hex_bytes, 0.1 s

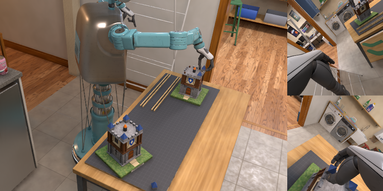R 440 856 1570, -5 100 2, 88 5 -47, 34, tips 16 22 125, 24 71 126, 7 70 125. L -53 825 2112, 0 100 0, -100 0 7, 64, tips 15 8 124, 15 -100 126, 6 -43 74. Base. Camera 1059, 4 57 82, 100 -7 0

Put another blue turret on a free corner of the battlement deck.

8008008007D98077FFA7A800800800800800800800800800800800800800800800550800800800800800800800800800800800800
